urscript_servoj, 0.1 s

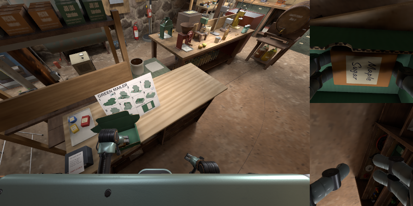R joints -43 5 116 5 -56 -49, 234 -248 814, 29 3 -96, 60 77 21, 30, tips 0 -24 146, 12 23 147, -12 23 147. L joints -22 -6 122 -9 -91 -74, 326 232 900, 14 6 -99, -34 94 1, 70, tips 0 45 145, 12 -41 146, -12 -41 147. Torso joints 865. Base. Head 0 53. Camera 125 0 1619, 60 0 -80, 0 -100 0
servoj([-0.7517, 0.0847, 2.0203, 0.0924, -0.9695, -0.8566]) # right
rq_move(194) # right
set_thumb([0.000, -0.024, 0.146]) # right
set_index([0.012, 0.023, 0.147]) # right
set_middle([-0.012, 0.023, 0.147]) # right
servoj([-0.3901, -0.1068, 2.1320, -0.1505, -1.5913, -1.2850]) # left
rq_move(114) # left
set_thumb([0.000, 0.045, 0.145]) # left
set_index([0.012, -0.041, 0.146]) # left
set_middle([-0.012, -0.041, 0.147]) # left
set_torso([0.865])
set_base([0.000, 0.000, 0.0000])
set_head([-0.0003, 0.9265])

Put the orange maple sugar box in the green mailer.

set_thumb([0.000, -0.025, 0.146]) # right
set_index([0.012, 0.022, 0.147]) # right
set_middle([-0.012, 0.022, 0.147]) # right
servoj([-0.3967, -0.1015, 2.0939, -0.1452, -1.5453, -1.2765]) # left
rq_move(144) # left
set_thumb([0.000, 0.028, 0.143]) # left
set_index([0.012, -0.028, 0.145]) # left
set_middle([-0.012, -0.028, 0.145]) # left
set_base([0.000, 0.000, -0.0003])
